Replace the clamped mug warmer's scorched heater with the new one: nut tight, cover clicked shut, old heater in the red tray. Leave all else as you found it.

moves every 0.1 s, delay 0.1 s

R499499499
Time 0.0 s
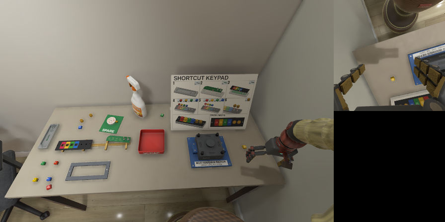C549 R618681324500600499403500523132e570540265

B499503501
B498511504
B495521507
B493531510
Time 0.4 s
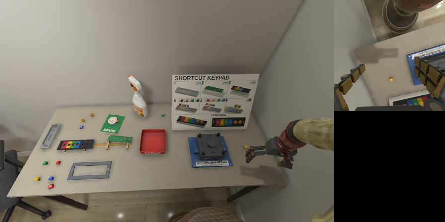C549 R617681324499600499403499523132e569540265

R496497499 B491540514
B489547516
B487552518
B487554518
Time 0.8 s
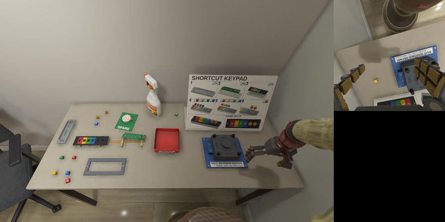C549 R617681324499600499403500523132e569540265

B487554519
B487553518
B488549516
B490542514
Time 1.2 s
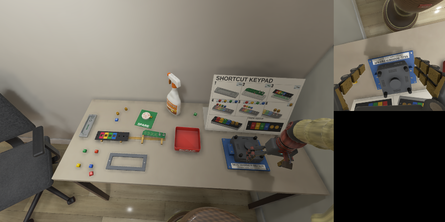C550 R618681324500600499403500523132e574540265

B492533512
B494524509
B497514505
hold
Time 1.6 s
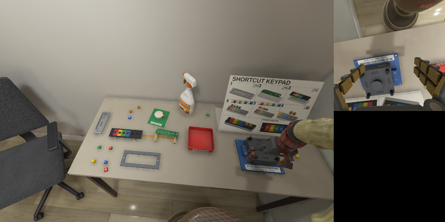C549 R619681324500600499403500523132e572540265

hold
hold
hold
hold
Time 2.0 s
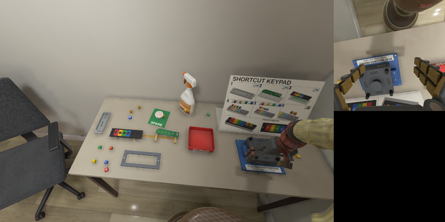C549 R618681324499600499403500523132e570540265

R506499508500499500460
R516500518500497500460
R527501530500496500460
R533500539501494499500
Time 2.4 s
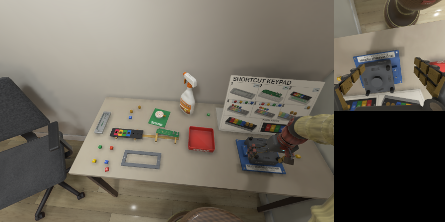C549 R623681330499600499402500521132e574541269

R536500542501494499460
R534500539501494499460
R526499530501495499460
R516499520502497499460
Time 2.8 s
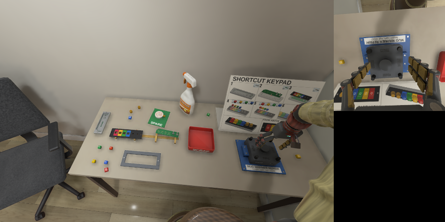C550 R638682346499600499401500512104e583548281

R507498509502499499460
R501497502501500499463
R499497499
hold
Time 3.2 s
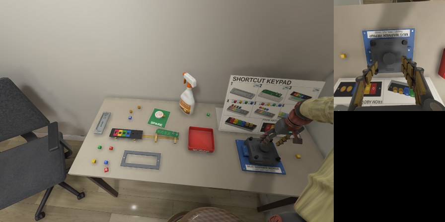C550 R641682350500600500401500510071e586551285

hold
hold
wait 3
R498497499
R498496498
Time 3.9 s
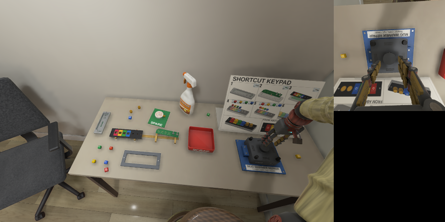C550 R641682350500600500401500510053e587550285

hold
hold
hold
R499509500500500500510
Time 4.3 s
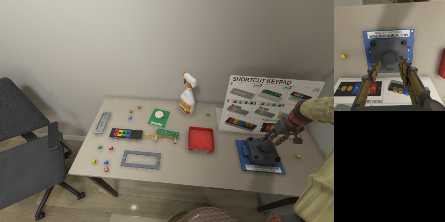C550 R641682350500600500401500510053e586550284

R499520501
R499526500
R499525500
R498522499
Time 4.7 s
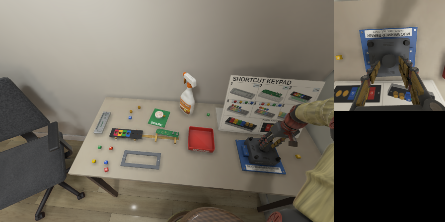C550 R641691350500600500401500510059e589553287

R498517499
R499512499
R499508499
R499504499
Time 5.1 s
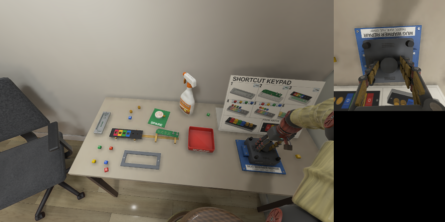C550 R641698350500600500401500510063e591557290

hold
hold
R498498499500500500490
R498495500500500500490
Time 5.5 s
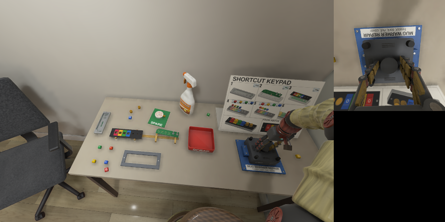C550 R641698351500600500401500510063e592558291

R499495500500500500490
R499496499
R499497498500500500476
hold
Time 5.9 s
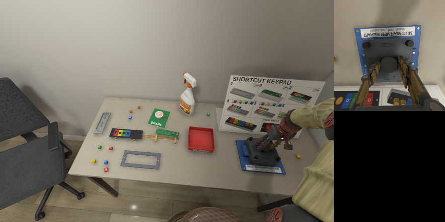C550 R641697351499600500401499510052e591557290

hold
hold
R498493500
R498487500
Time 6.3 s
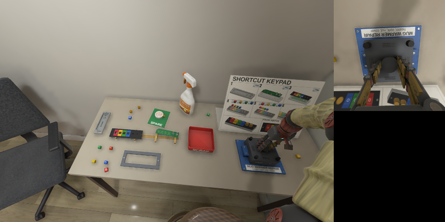C550 R641697350499600500401499510046e591557290

R498483499
R499480498
R503478497
R510479494
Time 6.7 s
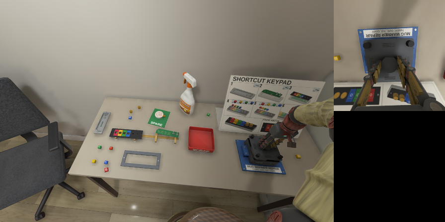C550 R641691350500600500401500510046e589554288

R523486485
R536493477
R546497472500500499500
R552498470
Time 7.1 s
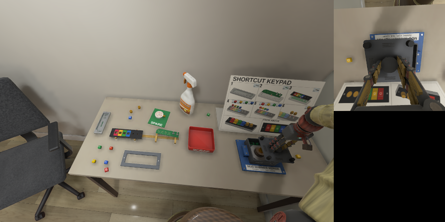C550 R653686343499600500401499510046e592553284

R553499468
R552499469
R550505469
R548513471
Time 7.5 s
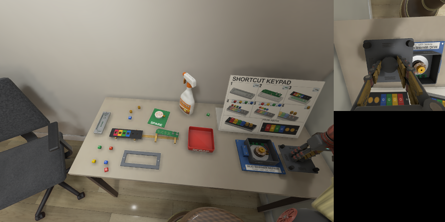C550 R675686330499600500401499510046e603556280

R539528475
R529541482
R515545490
R506538496
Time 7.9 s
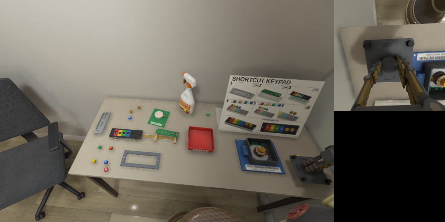C549 R690700321499600500401499510046e616566279

R500526499
R498515499
R498506500
hold
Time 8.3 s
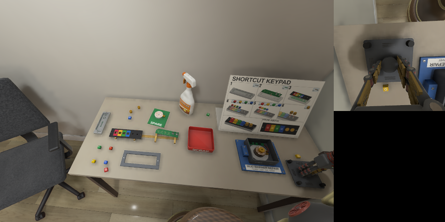C550 R691711320500600500401500510046e620573281

R499498500
hold
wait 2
R499499499
R499501499
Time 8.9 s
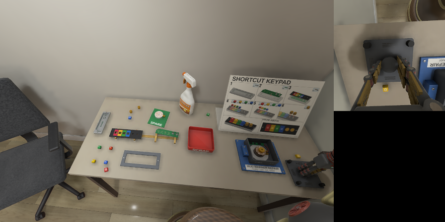C550 R691711320500600500401500510046e621573281

R499503499
R499498499
hold
hold
